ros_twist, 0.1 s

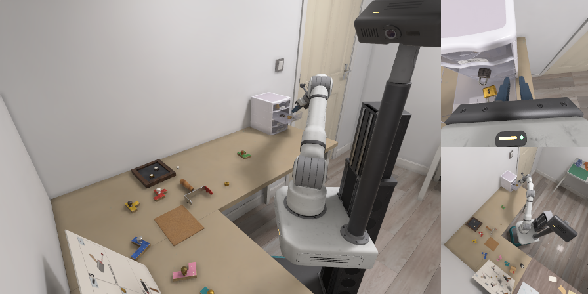R -21 -769 949, 44 -48 -76, -74 -67 -1, 20. Base. Camera 299 794 1489, 10 -88 -46, -99 -10 -4

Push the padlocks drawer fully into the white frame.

twist: {linear: {x: -0.102, y: 0.134, z: 0.089}, angular: {x: -0.12, y: -0.11, z: 0.04}}
gripper: {position: 0.020}
cmd_vel: {linear: {x: 0.000, y: 0.000}, angular: {z: 0.00}}
